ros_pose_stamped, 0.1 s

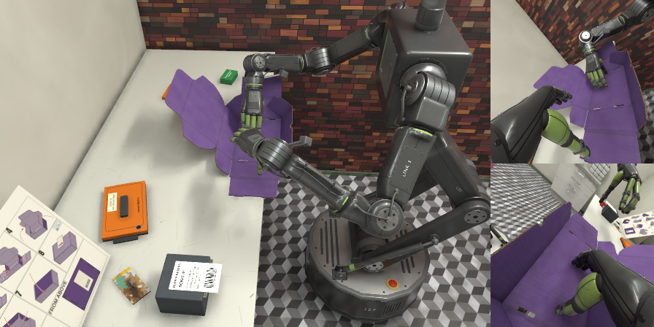R 487 -53 820, 0 0 -100, -3 100 0, 88, tips 15 -5 124, 21 99 125, 4 99 125, -12 99 122, -28 99 105. L 478 225 934, 19 -33 -93, -48 79 -38, 96, tips 15 12 123, 21 -105 125, 4 -106 126, -13 -107 122, -28 -104 102. Base. Camera 379 1098 1711, 10 -73 -68, -99 -11 -2
right_pose: {position: {x: 0.4870, y: -0.0533, z: 0.8204}, orientation: {x: -0.015, y: 1.000, z: 0.000, w: 0.002}}
right_gripper: {position: 0.0883}
right_thumb: {thumb_x: 0.0150, thumb_y: -0.0046, thumb_z: 0.1242}
right_index: {index_x: 0.0208, index_y: 0.0988, index_z: 0.1251}
right_middle: {middle_x: 0.0040, middle_y: 0.0985, middle_z: 0.1253}
right_ring: {ring_x: -0.0121, ring_y: 0.0991, ring_z: 0.1218}
right_little: {little_x: -0.0275, little_y: 0.0987, little_z: 0.1053}
left_pose: {position: {x: 0.4777, y: 0.2246, z: 0.9341}, orientation: {x: -0.266, y: 0.944, z: -0.186, w: 0.050}}
left_gripper: {position: 0.0960}
left_thumb: {thumb_x: 0.0146, thumb_y: 0.0118, thumb_z: 0.1231}
left_index: {index_x: 0.0212, index_y: -0.1045, index_z: 0.1246}
left_middle: {middle_x: 0.0038, middle_y: -0.1063, middle_z: 0.1255}
left_ring: {ring_x: -0.0129, ring_y: -0.1068, ring_z: 0.1215}
left_little: {little_x: -0.0278, little_y: -0.1043, little_z: 0.1022}
base: {forward: 0.0000, left: 0.0000, turn_left: 0.000}

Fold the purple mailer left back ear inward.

right_pose: {position: {x: 0.4864, y: -0.0526, z: 0.8134}, orientation: {x: -0.015, y: 1.000, z: 0.000, w: 0.002}}
right_gripper: {position: 0.0889}
right_thumb: {thumb_x: 0.0151, thumb_y: -0.0047, thumb_z: 0.1240}
right_index: {index_x: 0.0209, index_y: 0.0988, index_z: 0.1251}
right_middle: {middle_x: 0.0040, middle_y: 0.0989, middle_z: 0.1251}
right_ring: {ring_x: -0.0122, ring_y: 0.0989, ring_z: 0.1218}
right_little: {little_x: -0.0272, little_y: 0.0992, little_z: 0.1051}
left_thumb: {thumb_x: 0.0146, thumb_y: 0.0117, thumb_z: 0.1234}
left_index: {index_x: 0.0213, index_y: -0.1060, index_z: 0.1244}
left_middle: {middle_x: 0.0037, middle_y: -0.1057, middle_z: 0.1253}
left_ring: {ring_x: -0.0129, ring_y: -0.1067, ring_z: 0.1216}
left_little: {little_x: -0.0278, little_y: -0.1044, little_z: 0.1024}
base: {forward: 0.0000, left: -0.0001, turn_left: 0.000}
